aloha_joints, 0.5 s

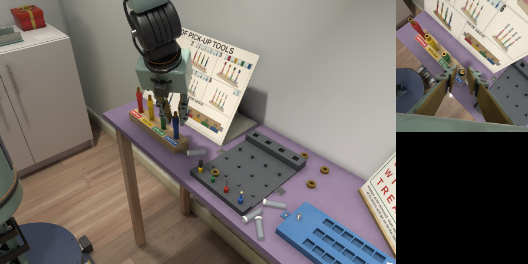R joints 44 37 128 63 25 -142, 556 -331 108, 30 23 -93, 61 -79 0, 31. Torso joints 146. Camera 74 -961 637, 54 59 -59, 74 -67 1
[0.764, 0.637, 2.240, 1.105, 0.428, -2.476, 0.18, 0.146]

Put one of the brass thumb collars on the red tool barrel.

[0.764, 0.597, 2.232, 1.016, 0.449, -2.378, 0.18, 0.146]
